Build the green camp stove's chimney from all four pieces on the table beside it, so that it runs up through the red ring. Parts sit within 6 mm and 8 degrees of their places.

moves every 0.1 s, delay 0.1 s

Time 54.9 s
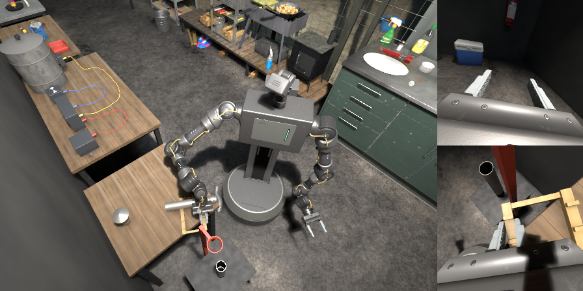C553 R484838362509586449402500482019e440778447 L662879357532512406405500468078e669822440

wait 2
R500499502500498500500
R500499505500496500500
R499498509500494500500
R498498513500491500500
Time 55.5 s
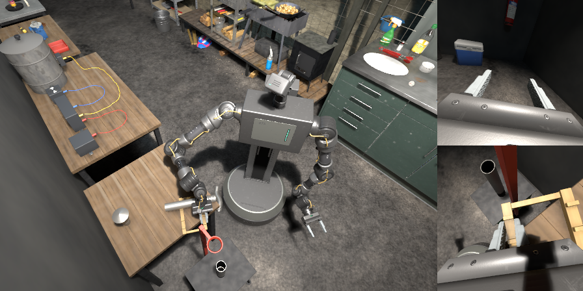C553 R484837364512585449403500477019e439778449 L662879357532512406405500468078e669822440

R497498517501489500500
R496499519501487501500
R496499520501487501500
R495499520500487501500
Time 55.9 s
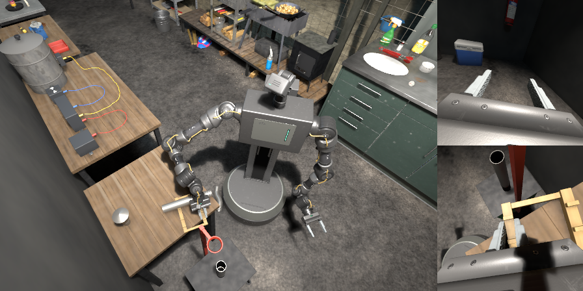C553 R482837370519586452407500462019e436776454 L662879357532512406405500468078e669822440

R494499520500487500500
R494499521501486500500
R494499521501486501500
R493499521500487501500
